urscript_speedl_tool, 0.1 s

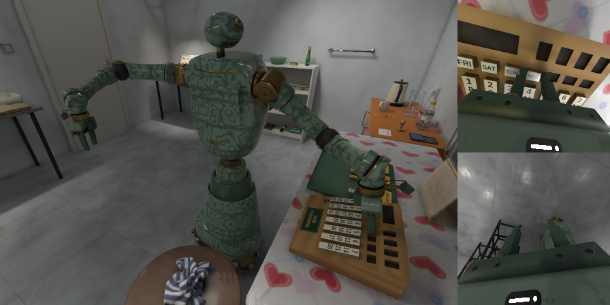R -631 445 890, 0 100 0, -1 0 100, 55. L 441 529 489, 22 97 -13, -51 0 -86, 30. Base. Camera 1369, 0 48 88, 100 1 0

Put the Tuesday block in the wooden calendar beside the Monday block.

speedl(in_tool([0.000, 0.000, 0.000, 0.00, 0.00, 0.00]), a=5) # right
rq_move(126) # right
speedl(in_tool([0.000, 0.001, -0.088, 0.00, 0.00, 0.00]), a=5) # left
rq_move(160) # left
set_base([0.000, 0.000, 0.00])
